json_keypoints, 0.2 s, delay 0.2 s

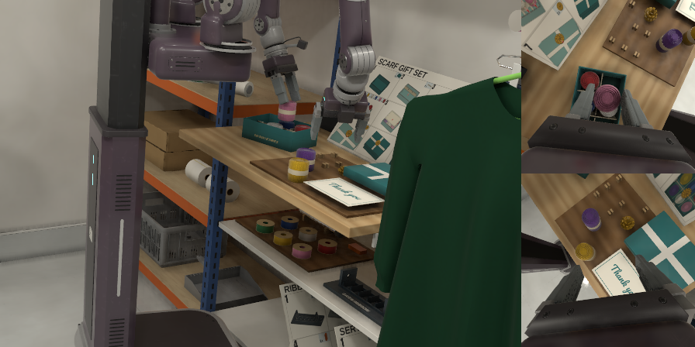R 310 -297 148, 13 48 -87, 97 -25 1, 94. L 362 110 140, 25 -41 -88, -86 -51 0, 48. Base. Camera -484 -1800 568, 36 88 -30, 93 -35 10
{"right": {"points": [294.4, -354.2, 252.3, 254.9, -282.7, 147.6, 365.2, -311.5, 148.3]}, "left": {"points": [332.5, 159.0, 245.1, 332.5, 92.5, 139.6, 391.4, 127.4, 139.8]}, "base": [0.0, 0.0, 0.000]}

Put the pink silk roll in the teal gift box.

{"right": {"points": [294.2, -354.0, 252.4, 254.7, -282.6, 147.6, 365.0, -311.4, 148.4]}, "left": {"points": [335.3, 132.8, 236.7, 337.8, 67.7, 131.2, 391.6, 99.6, 131.4]}}
